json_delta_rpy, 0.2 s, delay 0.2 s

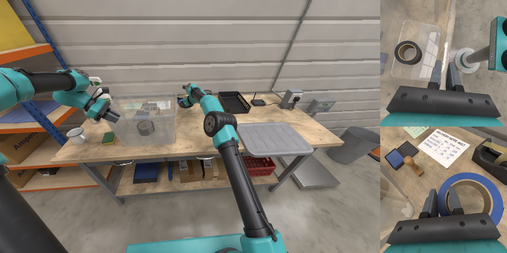R 925 -5 1002, 50 65 -58, 79 -61 -1, 24. L 578 318 1140, 3 -71 -71, -100 -3 -2, 14. Camera 54 -6 1510, 76 -6 -65, -8 -100 0

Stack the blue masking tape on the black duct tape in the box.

{"right": {"position": {"x": -15.1, "y": -2.6, "z": 42.4}, "rotation": {"roll": 0.0, "pitch": -0.1, "yaw": 2.0}, "grip": 0.00}, "left": {"grip": 0.00}}
